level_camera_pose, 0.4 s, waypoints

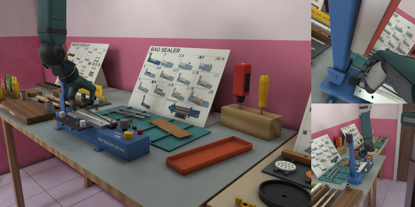R -264 266 926, -18 97 17, 79 4 61, 2, tips 18 34 106, 19 57 108, 6 44 65. Base. Camera 1138, 0 26 96, 100 1 0
R434567482482597517579504561002t500500500i500500500m500500500 B500500500

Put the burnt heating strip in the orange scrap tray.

R434568481482597517579504561000t500502499i500497498m500500501
